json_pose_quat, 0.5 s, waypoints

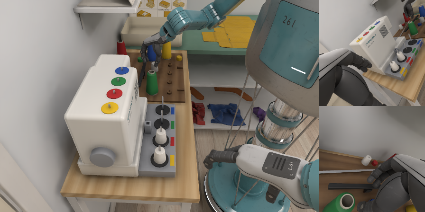R 411 -390 148, 12 3 -99, 39 -92 2, 44, tips 15 18 124, 22 76 125, 4 76 125. L 496 237 254, -4 -27 -96, -52 83 -21, 96, tips 15 12 123, 21 -106 124, 4 -106 125. Base. Camera 722 368 624, -31 -68 -66, -91 42 0
{"right": {"position": [0.411, -0.390, 0.148], "rotation": [0.001, -0.978, -0.201, -0.062], "gripper": 0.044, "thumb": [0.015, 0.018, 0.124], "index": [0.022, 0.076, 0.125], "middle": [0.004, 0.076, 0.125]}, "left": {"position": [0.496, 0.237, 0.254], "rotation": [0.054, 0.267, -0.954, 0.125], "gripper": 0.096, "thumb": [0.015, 0.012, 0.123], "index": [0.021, -0.106, 0.124], "middle": [0.004, -0.106, 0.125]}, "base": [0.000, 0.000, 0.000]}

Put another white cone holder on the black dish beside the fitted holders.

{"right": {"position": [0.338, -0.522, 0.079], "rotation": [0.000, -0.996, -0.021, -0.083]}, "left": {"position": [0.497, 0.237, 0.254]}}
